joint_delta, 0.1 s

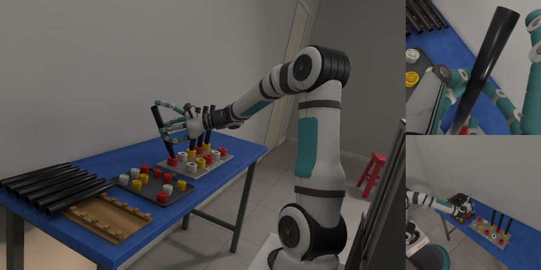R joints 41 10 114 86 54 -15, 625 -216 186, 87 32 -38, 26 -94 -20, 66, tips 0 -18 147, 97 -32 140, 12 17 148, -50 68 147, -17 -6 147. Torso joints 424. Base. Camera 46 652 475, 42 -87 -26, -87 -47 17

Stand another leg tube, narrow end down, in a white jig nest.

R546550466562549508485t500505497i500500500m491486492r500500500l506503497 B500500500
